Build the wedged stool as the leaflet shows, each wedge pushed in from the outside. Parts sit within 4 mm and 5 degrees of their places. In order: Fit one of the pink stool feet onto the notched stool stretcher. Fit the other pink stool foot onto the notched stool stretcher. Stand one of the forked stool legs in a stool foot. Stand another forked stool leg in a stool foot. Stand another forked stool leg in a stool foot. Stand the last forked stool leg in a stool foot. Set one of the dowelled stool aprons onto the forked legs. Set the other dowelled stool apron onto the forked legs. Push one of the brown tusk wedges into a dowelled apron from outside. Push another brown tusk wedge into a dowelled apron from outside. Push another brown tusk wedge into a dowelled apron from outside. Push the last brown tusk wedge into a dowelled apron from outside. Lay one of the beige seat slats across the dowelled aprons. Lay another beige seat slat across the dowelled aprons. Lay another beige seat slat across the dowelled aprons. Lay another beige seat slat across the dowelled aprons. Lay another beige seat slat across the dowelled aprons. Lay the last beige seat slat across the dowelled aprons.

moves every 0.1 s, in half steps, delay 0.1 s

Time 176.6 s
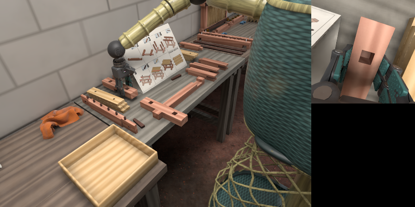C536 R445639496501600500433500426050e551538532

R500380500e523440500
R500374500e522436495
R500374500e522436493
R506372502500506500500e524436494
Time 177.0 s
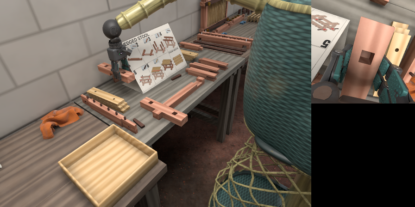C536 R446616496501600499433500426050e556525531

R512370503500512500500e529434493
R519374505500520500500e534432494
R530386506502530501500e540432496
R542408507502540501500
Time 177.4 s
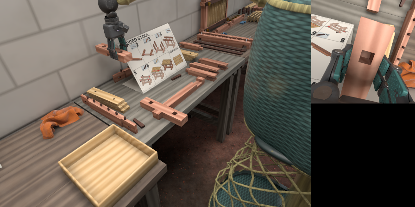C536 R450586497500600499422500437050e564510530

R552434507500550500500
R561460512498560499500
R567480513500566500500e561452512
R569494512500568500500
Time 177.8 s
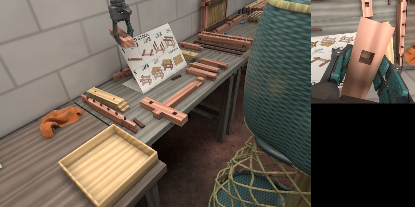C536 R463576499500600499403500476050e576498532

R569502514500570500500
R569516514501570498500
R569532512501568498500e549464502
R567546511501568498500e545472503
